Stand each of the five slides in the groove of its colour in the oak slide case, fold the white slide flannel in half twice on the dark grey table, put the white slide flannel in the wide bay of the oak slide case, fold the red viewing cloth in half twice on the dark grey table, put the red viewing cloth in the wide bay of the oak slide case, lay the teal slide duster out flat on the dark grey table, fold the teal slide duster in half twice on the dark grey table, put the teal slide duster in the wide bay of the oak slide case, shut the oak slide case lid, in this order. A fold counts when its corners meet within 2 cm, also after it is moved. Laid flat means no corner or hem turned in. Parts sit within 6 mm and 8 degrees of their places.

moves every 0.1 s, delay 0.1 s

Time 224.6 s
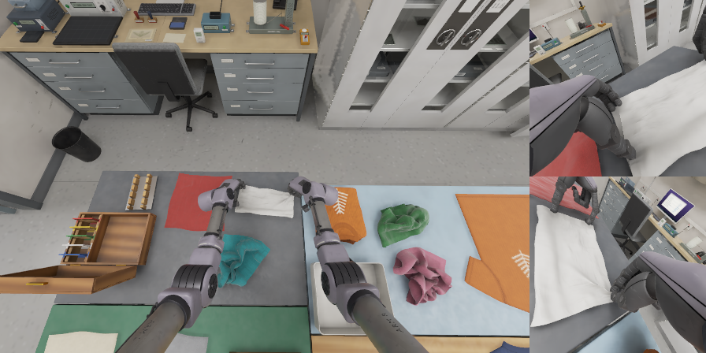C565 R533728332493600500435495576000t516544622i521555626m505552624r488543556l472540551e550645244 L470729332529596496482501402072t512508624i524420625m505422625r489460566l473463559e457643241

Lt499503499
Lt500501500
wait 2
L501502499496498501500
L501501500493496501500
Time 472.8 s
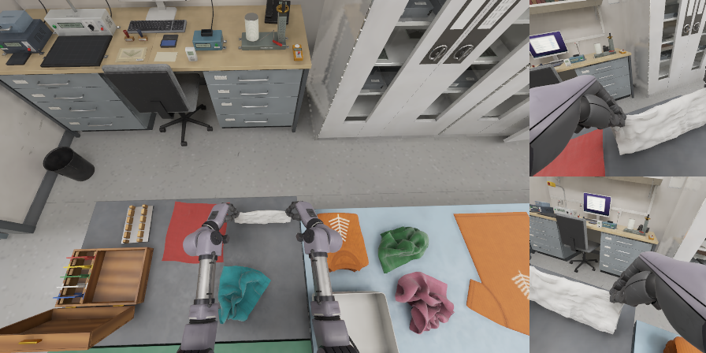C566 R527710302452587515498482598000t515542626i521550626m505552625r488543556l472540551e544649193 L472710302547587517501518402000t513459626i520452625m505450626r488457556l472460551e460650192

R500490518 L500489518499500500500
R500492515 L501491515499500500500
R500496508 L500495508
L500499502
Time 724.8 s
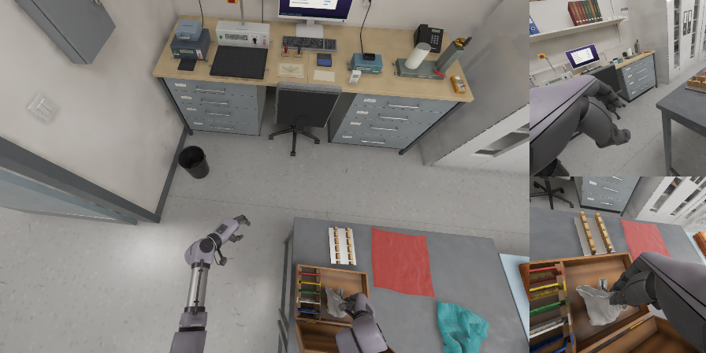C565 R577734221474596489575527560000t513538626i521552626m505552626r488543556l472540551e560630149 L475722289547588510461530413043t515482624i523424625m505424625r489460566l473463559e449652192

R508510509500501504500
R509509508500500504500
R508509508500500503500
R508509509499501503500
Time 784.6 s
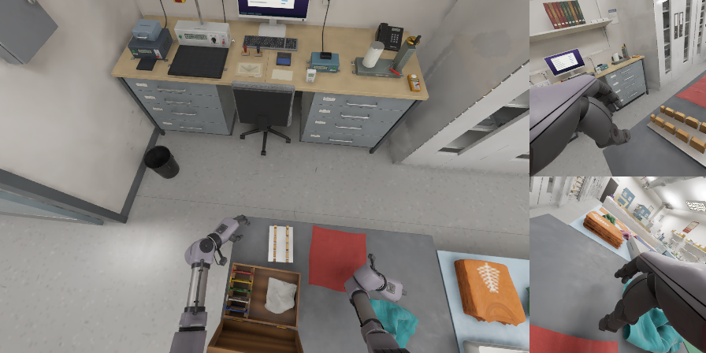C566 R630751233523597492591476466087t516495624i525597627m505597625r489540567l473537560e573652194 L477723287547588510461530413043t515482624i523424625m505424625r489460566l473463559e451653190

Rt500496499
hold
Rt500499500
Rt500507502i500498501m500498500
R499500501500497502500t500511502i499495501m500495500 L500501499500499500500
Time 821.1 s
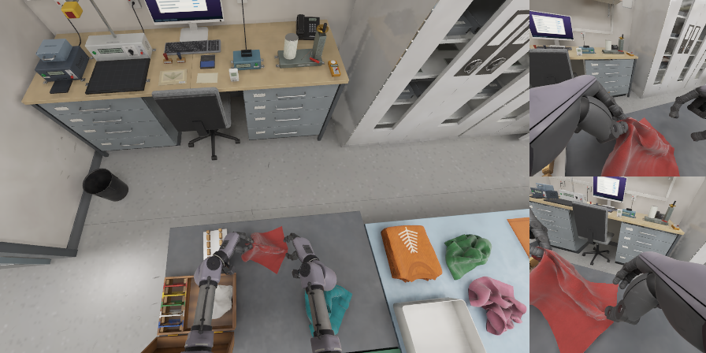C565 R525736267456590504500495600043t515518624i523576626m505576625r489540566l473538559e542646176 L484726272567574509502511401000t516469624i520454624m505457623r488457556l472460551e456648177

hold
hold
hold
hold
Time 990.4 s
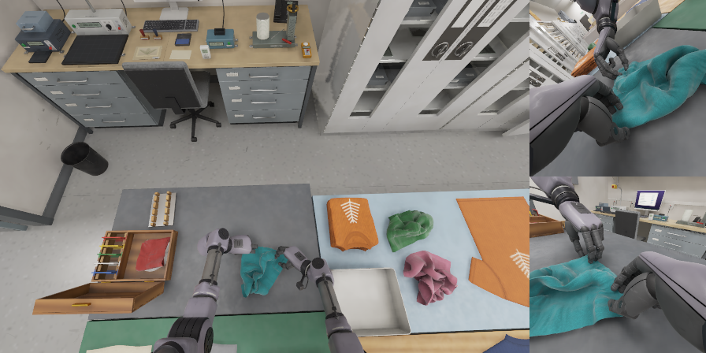C566 R517753255447584489462487591016t515531624i522559626m505563626r489540566l473537559e554655187 L481752266512599501401512494031t515477624i522431625m505431625r489460566l473462560e456655206

Rt500504500i499494499m500494499 Lt500496500i500505500m500505500
Rt500504500i499494499m500494499 Lt500496500i500505500m500505500
Rt500504500i499494500m500494500 Lt500496500i500505500m500505500
Rt500504500m500495500 Lt500495500i500505500m500505500
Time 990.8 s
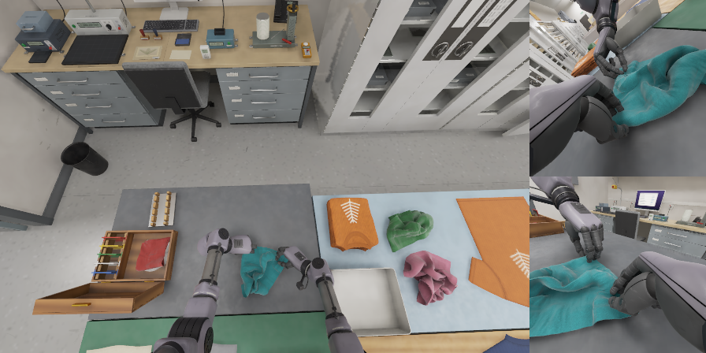C566 R517753255447584489461487591004t515535624i521552625m505558625r489540566l473537559e554655187 L481752265512599501401512494020t515473624i522437625m505438625r489460566l473462560e456655206

Rt500504500i500496499m500495500 Lt500495500i500505500m500505500
Rt500505500i500497499m500494500 Lt500495500i500505500m500505500
Rt500505500m500494500 Lt500495500i499505500m500505500
Rt500507499m500494499 Lt500495500i499506500m500505500
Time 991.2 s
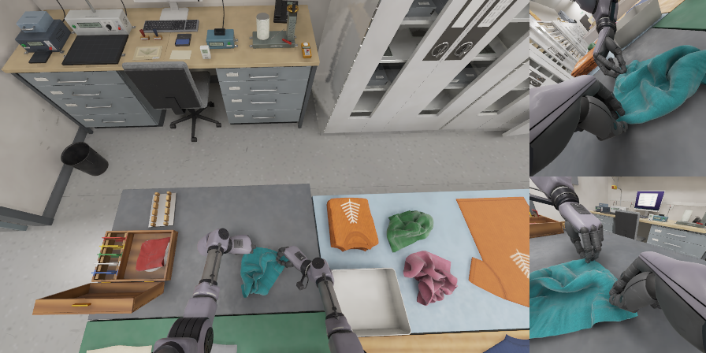C566 R517752256447584490462487591000t515539625i521550625m505554626r489540566l473537559e554655187 L481752266512599501401512494008t515467625i521443626m505444625r489460566l473462560e456655206

Rt500507499m500493499 L500501499t500495500i499506500m500505500
Rt501507499 Lt500495500i499507499m500505500
Rt501506498m500497499 Lt500494500m500506500
Rt502516494i499491497m500493496r500501498l500501498 Lt500493499
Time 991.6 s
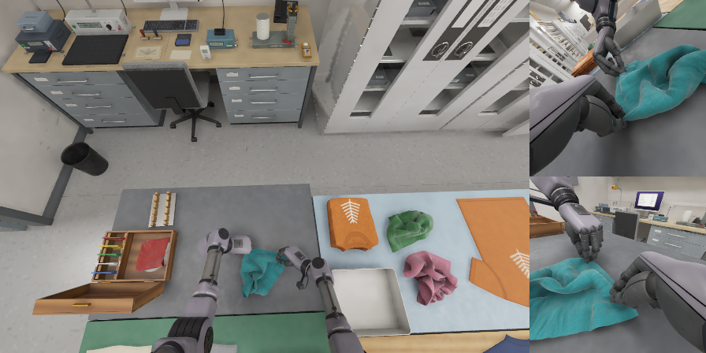C566 R517752256447584490462487591000t514541625i521551626m505550626r489540566l473537559e554655187 L481752266512599501401512494000t515464625i521449626m505449626r489460566l473462560e456655207

Rt503524490i499486495m500488494r500500497l500500497 Lt500491498i500505499m500504498
Rt503525489i499485494m500488493r500500497 Lt502482494i499510496m500508495r500500498l500500498
Rr500500497l500500498 Lt503474490i499514495m500512493r500500497
Rr500500497l500500498 Lt503471488i499514494m500513492r500500497l500500497
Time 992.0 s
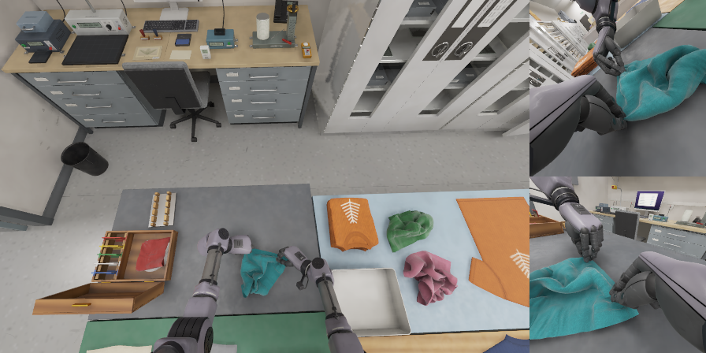C566 R517752256447584490462487591000t514543625i521549625m505548625r489540563l473537557e554655187 L481752266512599501401512494000t515464626i521450625m505450626r489460566l473462559e456655207

Rr500500497l500500498 Lr500500497
Rr500501497l500500498 Lm500512493r500500497l500500498
Rr500501497l500501498 Lr500500497l500500498
Rl500501498 Lr500500497l500500498
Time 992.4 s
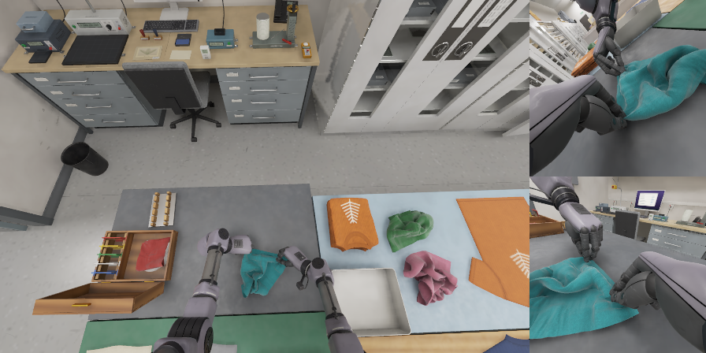C566 R517753255447584490462487591000t514543625i521549625m505548625r489541559l473537554e554655187 L481752266512599501401512494000t515463626i521450626m505451626r489460561l473462556e456655207

Rr500501498l500501498 Lr500499497l500499498
Ll500499498
Rr500501499l500501499 Lr500499498l500499498
Rr500501499l500501499 Lr500499499l500499498
Rl500501499 Lr500499499
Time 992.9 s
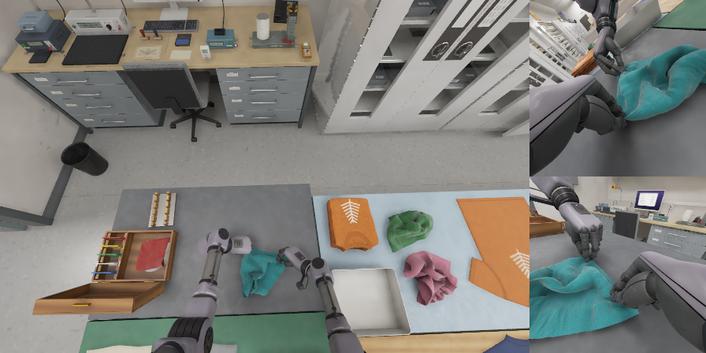C566 R517753255447584489462487591000t514543625i521549625m505548625r488543556l472539551e554655187 L481752266512599501401512494000t515463626i521450626m505451626r488459557l472461552e456655207

Lr500499499l500499499
Lr500499499
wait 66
R501499497 L500498499
R501497497 L500495499
R500495499 L500494499
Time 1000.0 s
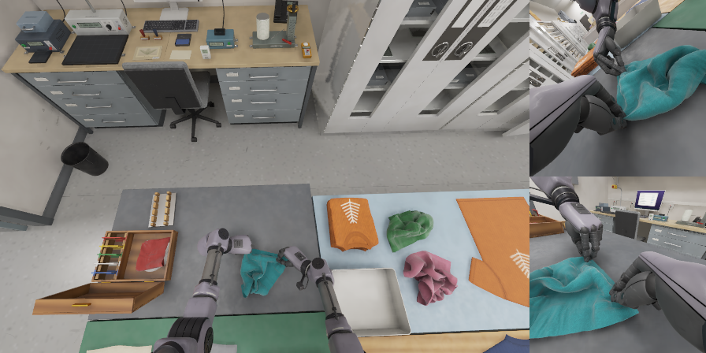C566 R518752255447584489461487591000t514543625i521549625m505548625r488543555l472540551e554654187 L481752266512599501401512494000t515463626i521450626m505451626r488457556l472460551e456655206

R499493501 L500494501
R499493501 L501494500
R500494500t501501500i500501500m500503501r500500501l500500501 L501493499
R500494500t501500499i500502500r500498505l500499504 L500493500
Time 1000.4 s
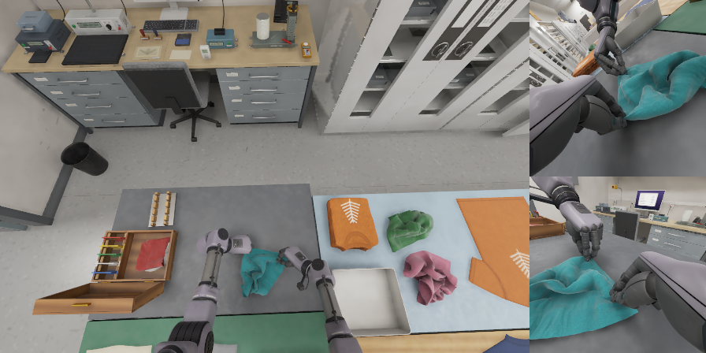C566 R517750255447584489461488591000t514543625i521549625m505548625r488543555l472540551e554654184 L481749265512599501401512494000t515463626i521450626m505451626r488457556l472460551e457655204

R500494500t501500499i500502500r500498507l500498506 L500494501
R499493500r500498507l500498505 L500494500
R500494499t501504499i500501500l500499504 L500494499
R500496500t501505499m500499500l500500502
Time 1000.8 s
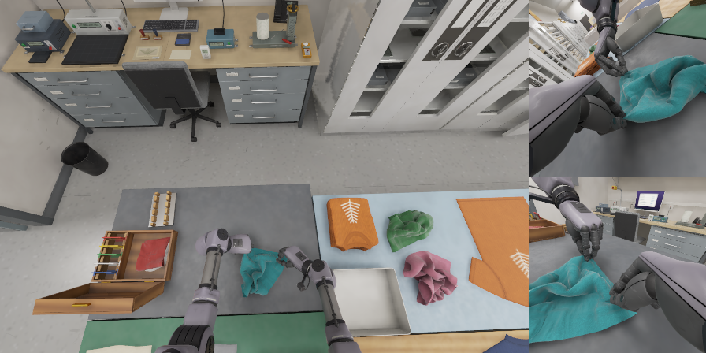C566 R517747255447584489461488591000t514540625i521549625m505551626r489541562l473538556e553653182 L481746266512599501401512494000t515463626i521450626m505451626r488457556l472460551e458655202

Rm500499499
Rt501504499i500502500 L500500501
hold
hold
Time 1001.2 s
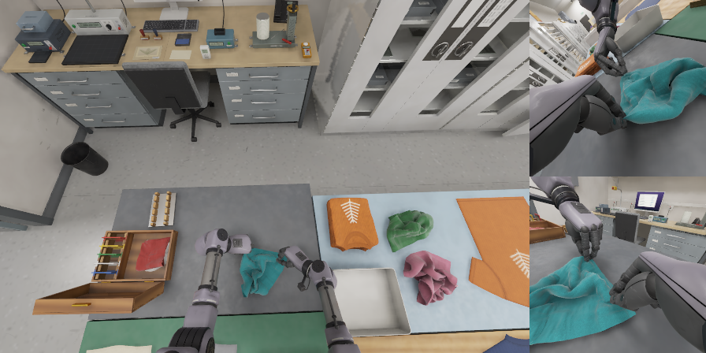C566 R517746255447584489461488591000t514540625i521549625m505550625r489540564l473538558e553653181 L481745265512599501401512494000t515463626i521450626m505451626r488457556l472460551e458655201

Rm500499500
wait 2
Ri500502500
hold
Rt501503498i500503500r500500501
hold
Ri500502500
Rt501506499i500501500m500498499r500500499l500500499
Rt501505499i500503500m500499499 L500499500
R502500501500501500500t500497500i501510502m500507500 L499496501
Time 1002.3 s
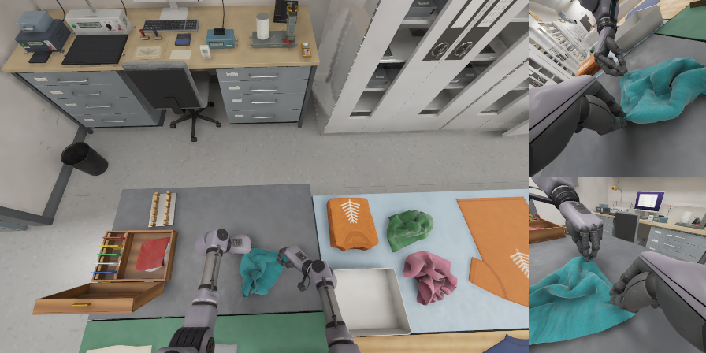C566 R517746255447584489461488591000t514540624i521549625m505549625r489540564l473538558e553653181 L481745265512599501401512494000t515463626i521450626m505451626r488457556l472460551e458655201

R503499501501502501500t500487500i502518502m500514501r500500501l500500501 L498494501500500499500
R503499501501503501500t500482500i502519501m500519501r500500502l500500502 L498493501
R503499501t501486500i501515499 L498493501500500499500
R503499502500502501500i501508499 L498493501500500499500
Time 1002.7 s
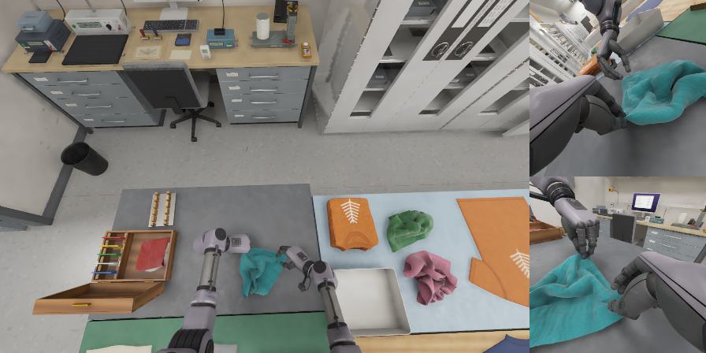C566 R518746255446584492464486592025t514526624i522566627m505566626r489540565l473538559e554653181 L480742266513599501401513494000t515463626i521450626m505451626r488457556l472460551e457655200

R503498502501503501500t501499500i500503499 L498493502500500499500
R503499501501502501500 L498493501500500499500
R503499501501502501500 L498493501500500499500
R503499502501502501500 L498493501500500498500
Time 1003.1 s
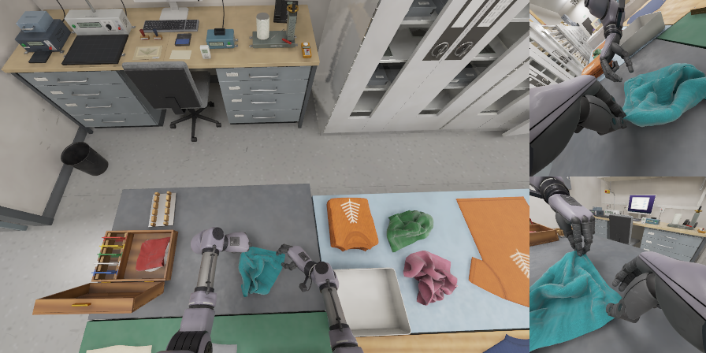C566 R520745256445583494467485593033t515523624i523571626m505570626r489540566l473538559e555653180 L479739266515599501401515494000t515463626i521450626m505451626r488457556l472460551e456655199

R503499501500502501500t500501500i500499500 L498493502
R503499501500502501500 L498493501
R503499502501503501500 L498493501500500499500
R503499501501503501500 L498493501
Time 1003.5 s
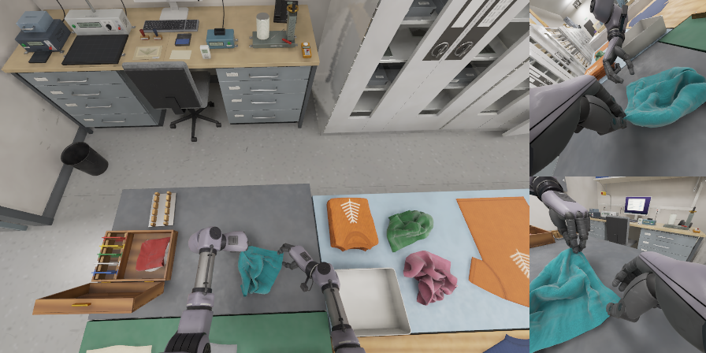C566 R521745257443582496471484594031t515524624i523570626m505570626r489540566l473538559e556653180 L479736267516599501402516494000t515463626i521450626m505451626r488457556l472460551e456655198

R502499501 L498494501500500499500
L499497501
hold
R500500500
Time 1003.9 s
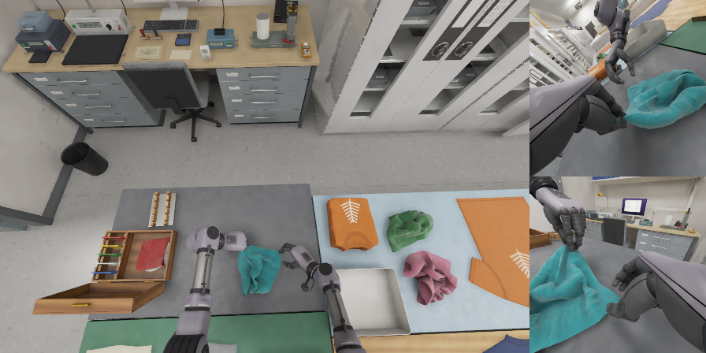C566 R522744257443582498473483595031t515524624i523570626m505570626r489540566l473538559e557653179 L478734267517598501402517494000t515463626i521450626m505451626r488457556l472460551e455656198

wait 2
Rt500497500i500502500m500502500 L500495501500500499500
Rt500494500i501506500m500506500 L501491502500499499500
Rt500491500i501509500m500509500 L500489502500499498500
Rt500492500i501508500m500508500 L501488502501499498500
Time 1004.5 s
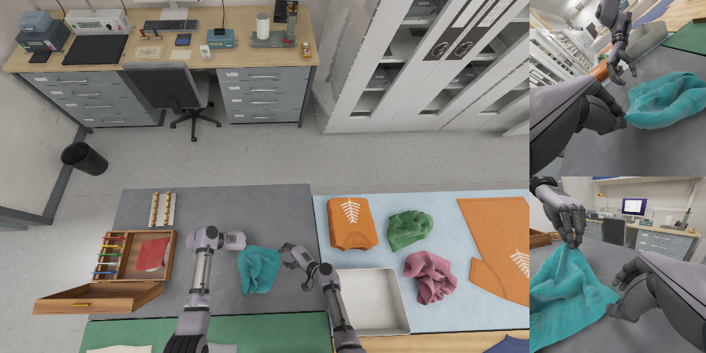C566 R522744257443582498473483595034t515522624i523571626m505571626r489540566l473538559e557653179 L478733268518598501402518494000t515463626i521450626m505451626r488457556l472460551e454656197

L500487502501498498500
L501486502500498497500
R501498502500501501500 L501485503500498497500
R502496505499501503500 L501483504500498497500
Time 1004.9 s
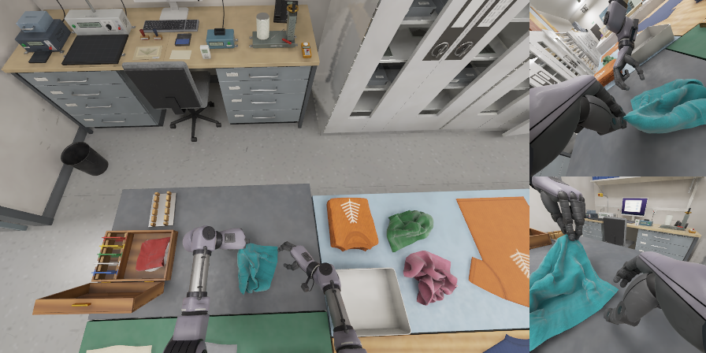C566 R522744257443582498473483595052t515513624i523580626m505580626r489540566l473538559e557653179 L478727269522598502403522491000t515463626i521450626m505451626r488457556l472460551e454656195

R503495506499500503500 L501483504501498497500
R503495507499500503500 L501483504501498497500
R502494507498501504500 L502482503500498497500
R503494507498501504500 L502482504500498496500
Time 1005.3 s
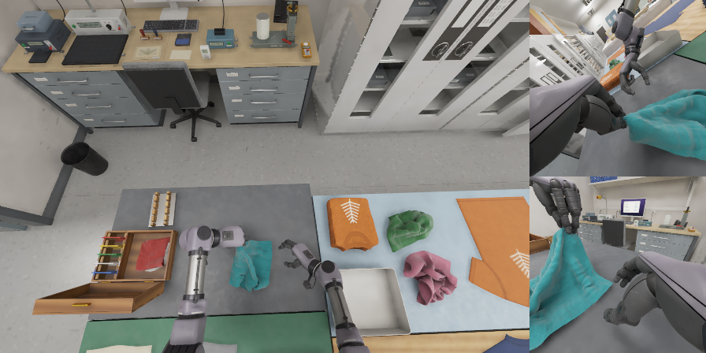C566 R523742260439579498474483595052t515513624i524580626m505581626r489540566l473538559e559653181 L479719270526597504404526488000t515463626i521450626m505451626r488457556l472460551e453656193

R503494508498501504500 L502482505501498496500
R502494509498501504500 L502481505501498497500
R501494509498500505500 L503481504500498497500
R501493510498500505500 L503481504500498496500
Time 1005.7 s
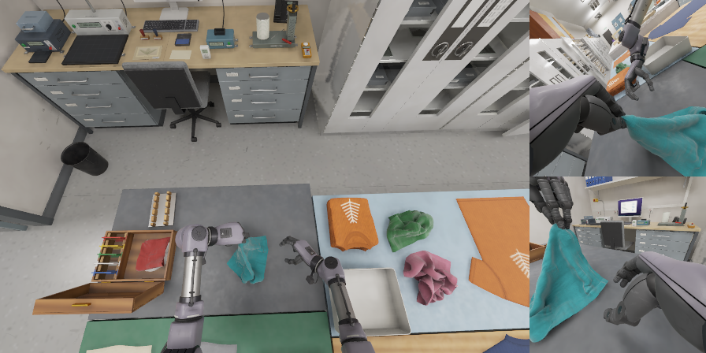C566 R524740263435576496477485596052t515513624i524580626m505581626r489540566l473538559e561654183 L480711272530595506406530486000t515463626i521450626m505451626r488457556l472460551e452655192

R501494510498501504500 L502482505501498496500
R500494509498501505500 L503482505501498496500
R499494510498501505500 L504482505500497497500
R499494510498501505500 L504482505500497497500
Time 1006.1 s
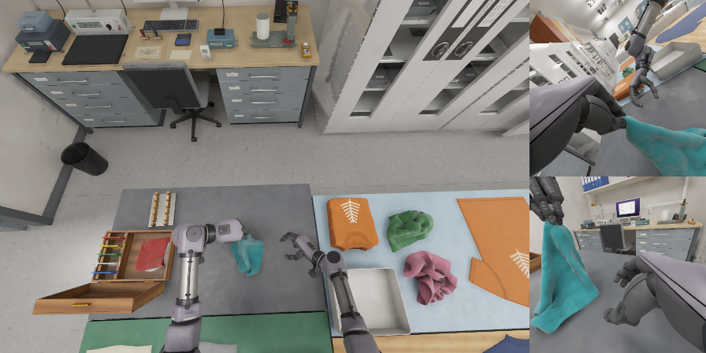C566 R524737267429570494478486597052t515513624i524580626m505581626r489540566l473538559e563654186 L481703274535593508408536483000t515462625i521450626m505451626r488457556l472460551e452655191

R498495510498501505500 L504483504500498496500
R498495510498500505500 L504484504501498496500
R497495510498500504500 L503483505501498497500
R497495510498501504500 L504485505500498497500
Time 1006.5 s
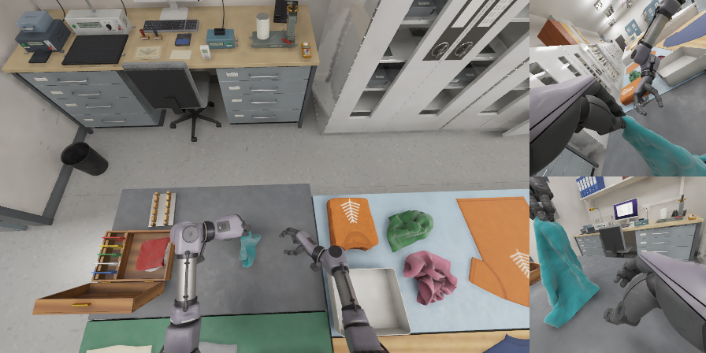C566 R523734272424565493480488597052t515513624i524580626m505581626r489540566l473538559e564655191 L483695276539592510411540480000t515462625i521450626m505451626r488457556l472460551e452655191

R496496509498501504500 L504486505500499497500
R497496508498501504500 L504486504501499497500
R497496508498501504500 L503486504501498498500
R497497508498500503500 L503488503500498498500
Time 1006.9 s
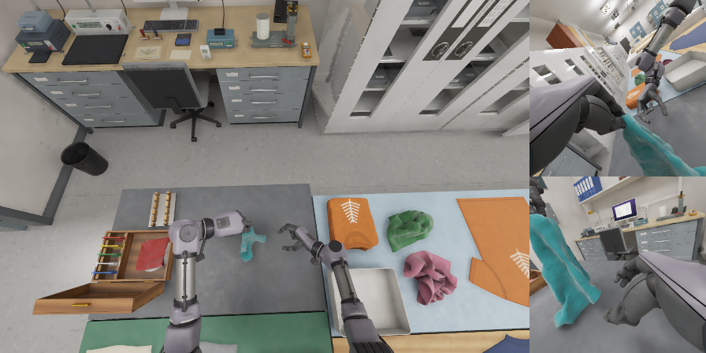C566 R521732275420560492482489598052t515513624i524580626m505581626r489540566l473538559e564655194 L485689278543590511413544478000t515462625i521450626m505451626r488457556l472460551e452655191

R497498507499500503500 L504489503500499498500
R496498506499500503500 L503491503500499498500
R498499503 L502495502
hold
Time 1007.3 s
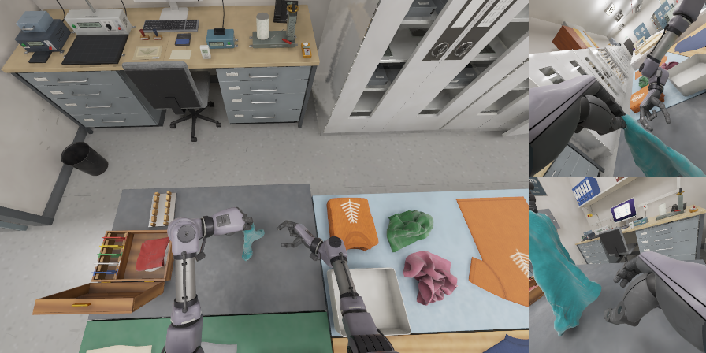C566 R520731278417556491483491598052t515513624i524580626m505581626r489540566l473538559e564656198 L486684280545589512415546476000t515462625i521450626m505451626r488457556l472460551e454655192

R500500500
hold
hold
hold
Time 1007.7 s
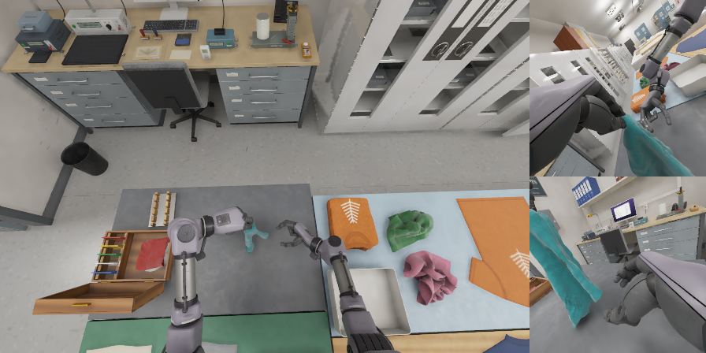C566 R519731279417555491483491598052t515513624i524580626m505581626r489540566l473538559e564656198 L487684280545588512415547476000t515462625i521450626m505451626r488457556l472460551e454655192

hold
hold
hold
hold
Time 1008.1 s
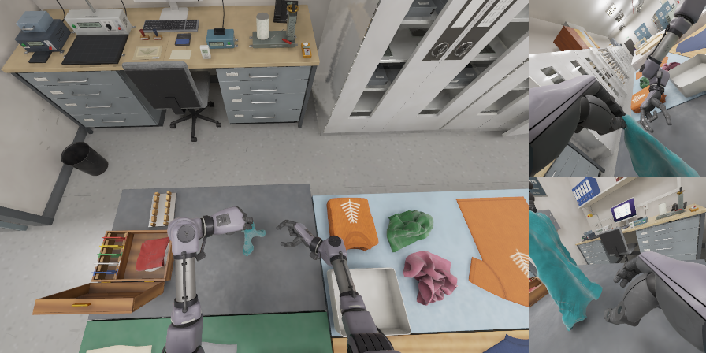C566 R519731279417555491483491598052t515513624i524580626m505581626r489540566l473538559e564656198 L487684280545588512415547476000t515462625i521450626m505451626r488457556l472460551e454655192

hold
hold
hold
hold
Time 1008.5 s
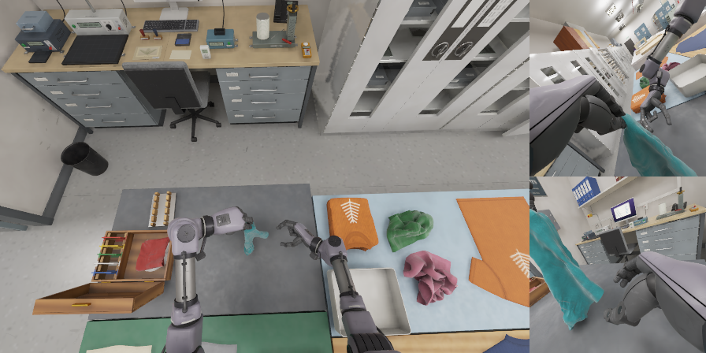C566 R519731279417555491483491598052t515513624i524580626m505581626r489540566l473538559e564656198 L487684280545588512415547476000t515462625i521450626m505451626r488457556l472460551e454655192

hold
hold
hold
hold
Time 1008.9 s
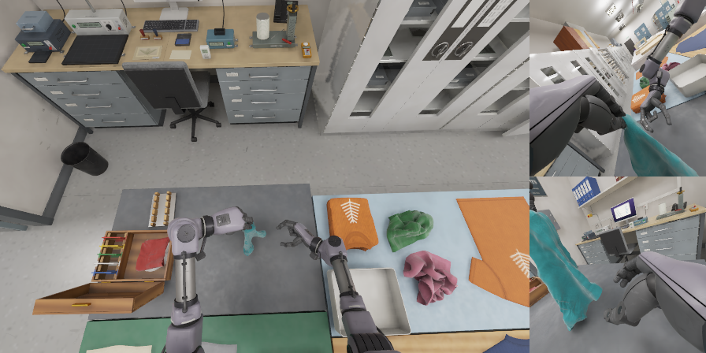C566 R519731279417555491483491598052t515513624i524580626m505581626r489540566l473538559e564656198 L487684280545588512415547476000t515462625i521450626m505451626r488457556l472460551e454655192

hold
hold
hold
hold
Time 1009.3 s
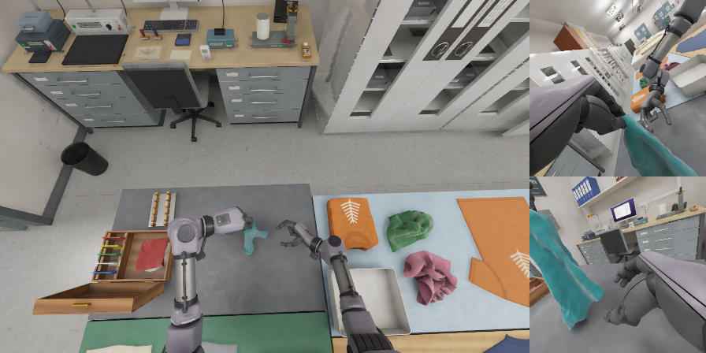C566 R519731279417555491483491598052t515513624i524580626m505581626r489540566l473538559e564656198 L487684280545588512415547476000t515462625i521450626m505451626r488457556l472460551e454655192

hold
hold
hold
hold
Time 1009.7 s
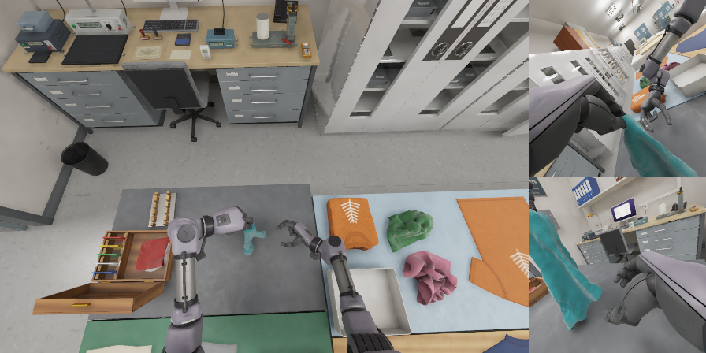C566 R519731279417555491483491598052t515513624i524580626m505581626r489540566l473538559e564656198 L487684280545588512415547476000t515462625i521450626m505451626r488457556l472460551e454655192

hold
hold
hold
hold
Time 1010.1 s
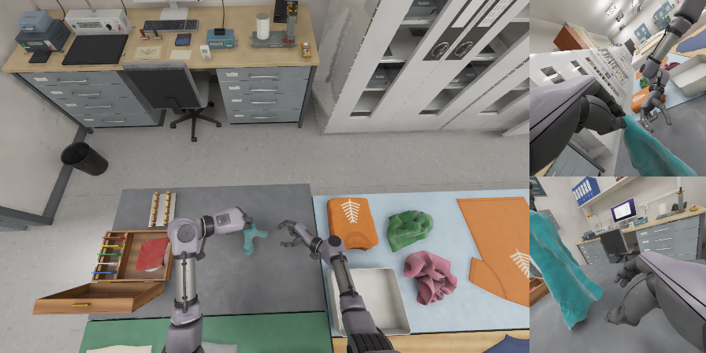C566 R519731279417555491483491598052t515513624i524580626m505581626r489540566l473538559e564656198 L487684280545588512415547476000t515462625i521450626m505451626r488457556l472460551e454655192

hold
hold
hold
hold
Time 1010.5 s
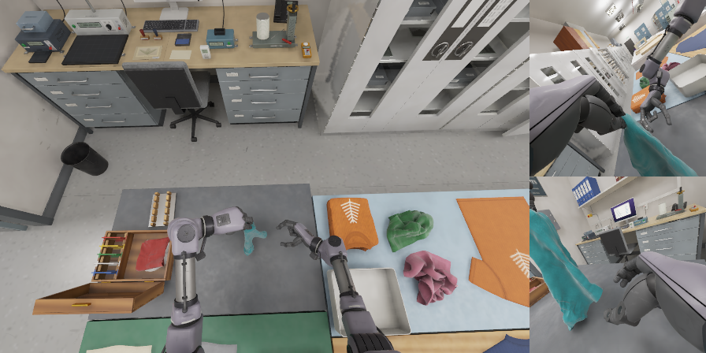C566 R519731279417555491483491598052t515513624i524580626m505581626r489540566l473538559e564656198 L487684280545588512415547476000t515462625i521450626m505451626r488457556l472460551e454655192

R501499502500499500500 L500498500502501500500
R501498503501498500500 L500497500504503500500
R501497505501497499500 L500497500504504499500
R501497505501496499500 L499497500504504499500
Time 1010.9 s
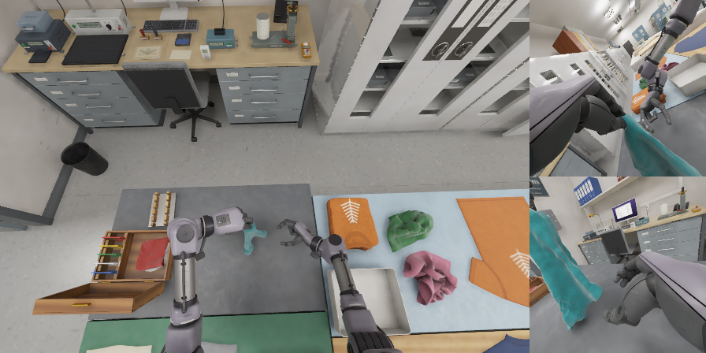C566 R520730279418556490481490598052t515513624i524580626m505581626r489540566l473538559e564656199 L487683280546588514414548480000t515462625i521450626m505451626r488457556l472460551e453655192

R501496505501496500500 L499497500505505500500
R502497505501496500500 L500496500506505500500
R502496505502496499500 L501496499506505499500
R501496506502495499500 L500496499506506499500
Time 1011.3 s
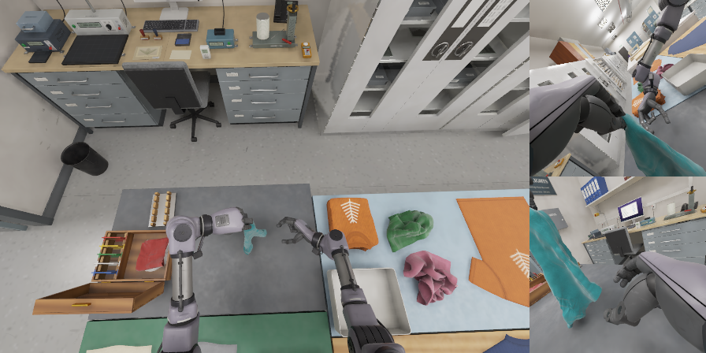C566 R520729282419556486475489596052t515513624i524580626m505581626r489540566l473538559e565656202 L487681280547586518414549490000t515462625i521450626m505451626r488457556l472460551e451656193

R500496506501495499500 L500496499506506500500
R500495507501495499500 L500496500507506500500
R501495506502495499500 L500496499507506499500
R501496506502494500500 L500496499506506499500
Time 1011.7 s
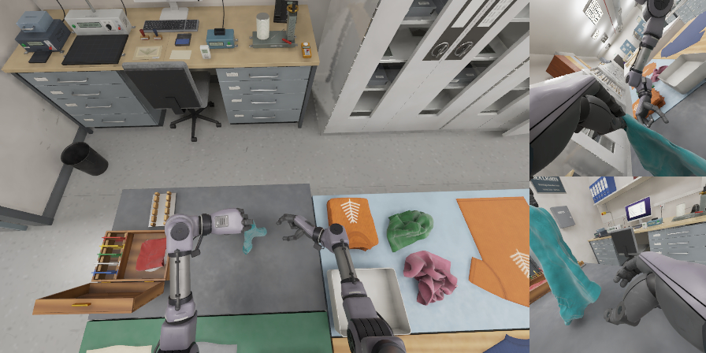C566 R521727284421558481468487594052t515513624i524580626m505581626r489540566l473538559e565656206 L487679280549584522414550503000t515462625i521450626m505451626r488457556l472460551e450656194

R500495507502494500500 L500495499507506500500
R500494508502494499500 L500495500507507500500
R499495506501494499500 L500496499507507499500
R499495507501495499500 L500496499507507499500
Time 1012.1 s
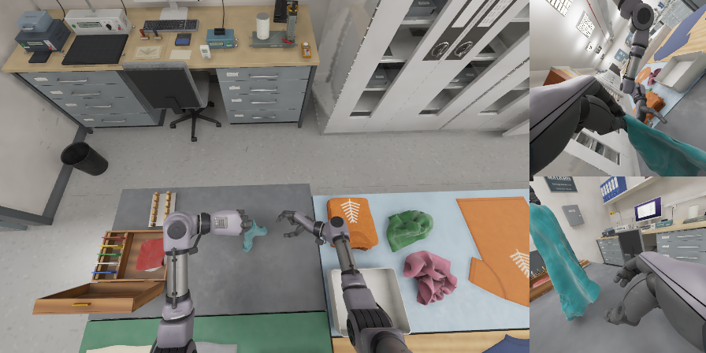C566 R521725287423559476460484590052t515513624i524580626m505581626r489540566l473538559e566655211 L487677280552581525415550517000t515462625i521450626m505451626r488457556l472460551e448656195

R499495507502495499500 L500495499507507499500
R499495507502494500500 L501495499508507500500
R499495507502494500500 L501496499508507500500
R499495506502494499500 L501496499507506499500
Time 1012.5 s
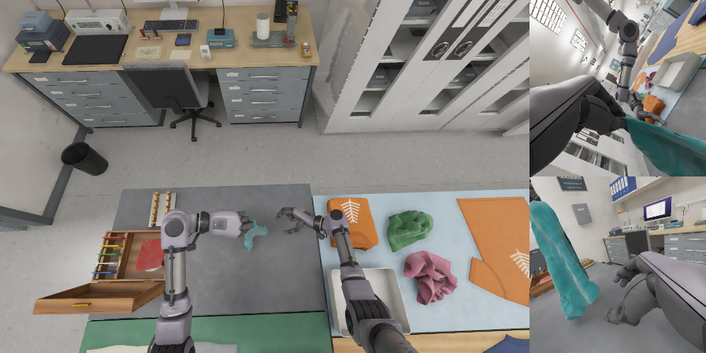C566 R520723290426560471452483586052t515513624i524580626m505581626r489540566l473538559e565655216 L487675279556578529418547531000t515462625i521450626m505451626r488457556l472460551e446656197

R498495506502494499500 L500496498507506499500
R498495506501494499500 L500496499507506500500
R498495506501495499500 L501496499507507500500
R497495506502495499500 L501496499506507499500
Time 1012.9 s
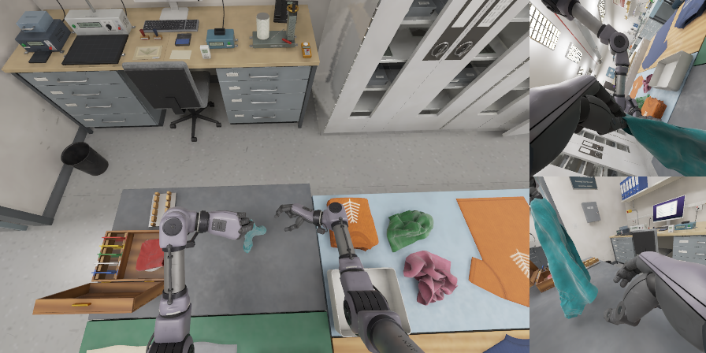C566 R520720292429562466445481581052t515513624i524580626m505581626r489540566l473538559e565654221 L488673279559574532421544543000t515462625i521450626m505451626r488457556l472460551e446656198

R497496505502495500500 L501496499506506499500
R497496506501495500500 L501497498506505500500
R497496505501495499500 L502497498506505500500
R497496505502496499500 L501497498506505500500
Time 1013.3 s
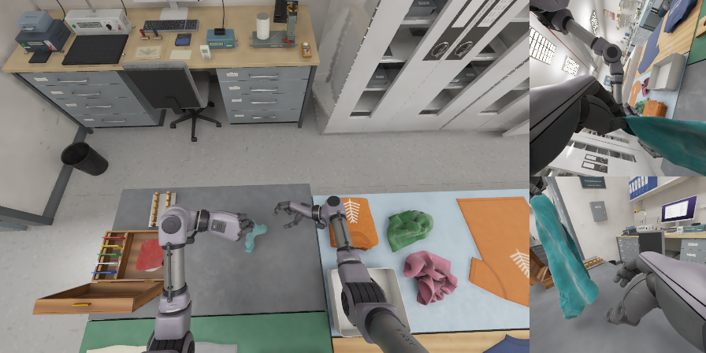C566 R519719294432563463439480576052t515513624i524580626m505581626r489540566l473538559e563653226 L488672278562571534426540554000t515462625i521450626m505451626r488457556l472460551e446656199

R497497504501496499500 L501497499505505499500
R497497504501496500500 L501497499504505499500
R497496504501497500500 L501497499504504500500
R498497502501497499500 L501498499504503500500
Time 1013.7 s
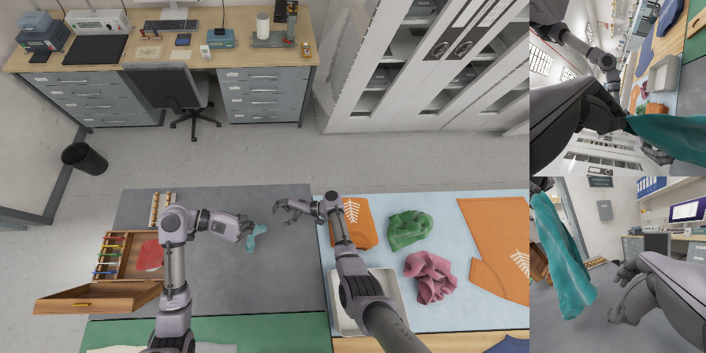C566 R518717296435565460434479572052t515513624i524580626m505581626r489540566l473538559e562651230 L489670278565568534430536562000t515462625i521450626m505451626r488457556l472460551e446656200

hold
L500499500501501500500
R500500500
L500500500
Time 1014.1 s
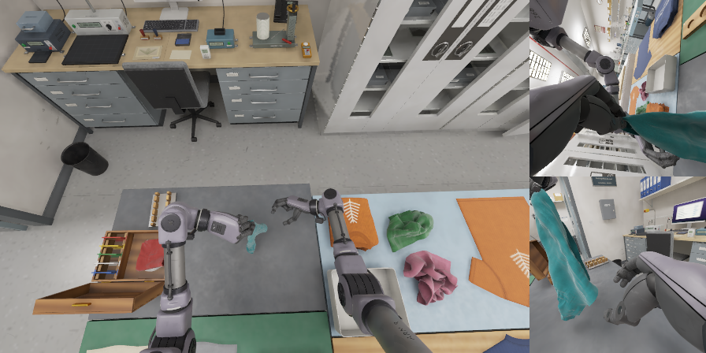C566 R517717296437566459433479571052t515513624i524580626m505581626r489540566l473538559e561651231 L489670277566566535432534565000t515462625i521450626m505451626r488457556l472460551e446656201

hold
hold
hold
hold
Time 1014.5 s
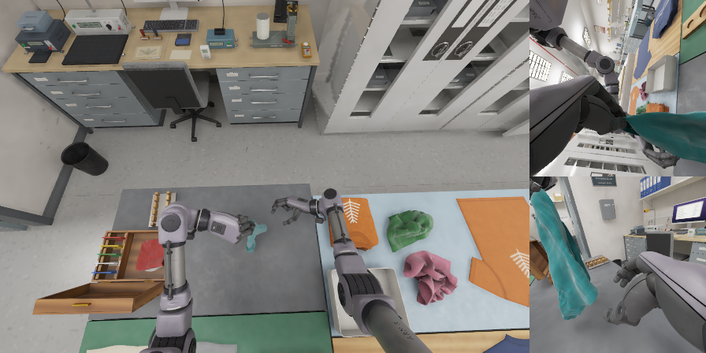C566 R517717296437566459433479571052t515513624i524580626m505581626r489540566l473538559e561651231 L489670277566566535432534565000t515462625i521450626m505451626r488457556l472460551e446656201

hold
hold
hold
hold
hold
